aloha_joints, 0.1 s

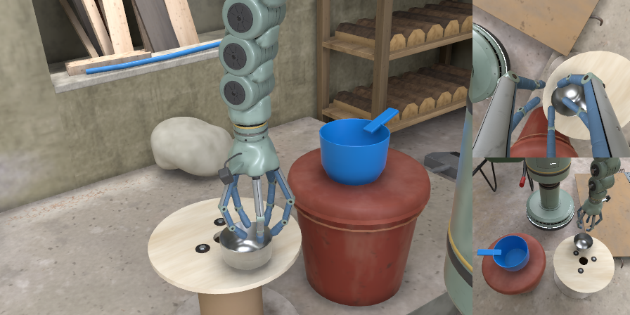R joints -8 26 -18 20 19 7 52, 432 210 420, 0 -1 -100, 90 -44 1, 45, tips 0 -28 191, 28 -9 191, 17 23 191, -17 23 191, -28 -9 192. Torso joints 41. Camera -247 616 969, 79 -43 -45, -51 -86 -7
[-0.144, 0.450, -0.322, 0.350, 0.340, 0.124, 0.912, 0.25, 0.000, -0.028, 0.191, 0.028, -0.009, 0.191, 0.017, 0.023, 0.191, -0.017, 0.023, 0.191, -0.028, -0.009, 0.192, 0.041]

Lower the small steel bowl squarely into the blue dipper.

[-0.162, 0.473, -0.319, 0.326, 0.240, 0.134, 1.041, 0.25, 0.000, -0.028, 0.192, 0.027, -0.009, 0.191, 0.017, 0.024, 0.191, -0.017, 0.024, 0.192, -0.027, -0.009, 0.192, 0.041]
